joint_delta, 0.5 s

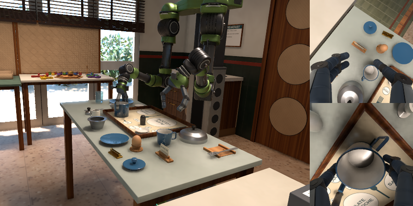R joints -9 -4 115 23 -78 145, 473 -119 73, 0 0 -100, -71 -71 1, 101, tips 0 -60 145, 12 58 147, -12 58 147. L joints 41 8 122 47 -107 93, 482 457 207, 37 21 -90, 50 -87 0, 56, tips 0 37 145, 12 -36 146, -12 -36 146. Torso joints 666. Base. Camera 1058 1276 448, -50 -84 -23, -86 50 5

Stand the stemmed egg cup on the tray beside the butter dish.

R501510526498467513501t500501500i500501500m500500500 L500500500500500500501t500500500i500500500m500500500 B500500500
